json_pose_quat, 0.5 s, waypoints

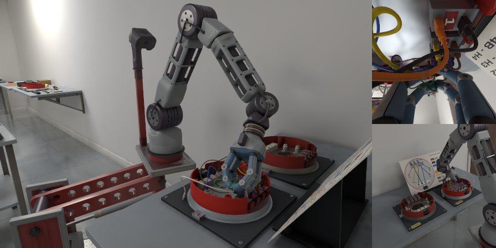R 345 -548 78, -58 -40 -71, 45 -89 13, 0, tips 18 -7 145, 18 7 144, -18 10 147, -18 -5 145. Base. Camera 23 -1037 414, 34 90 -27, 93 -36 -2
{"arm": {"position": [0.345, -0.548, 0.078], "rotation": [0.146, 0.906, 0.190, -0.349], "gripper": 0.000, "thumb": [0.018, -0.007, 0.145], "index": [0.018, 0.007, 0.144], "middle": [-0.018, 0.010, 0.147], "ring": [-0.018, -0.005, 0.145]}, "base": [0.000, 0.000, 0.000]}

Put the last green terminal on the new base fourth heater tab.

{"arm": {"position": [0.346, -0.548, 0.078], "rotation": [0.145, 0.905, 0.190, -0.351], "thumb": [0.018, -0.004, 0.139], "index": [0.018, -0.005, 0.134], "middle": [-0.018, -0.027, 0.120], "ring": [-0.018, 0.028, 0.120]}}
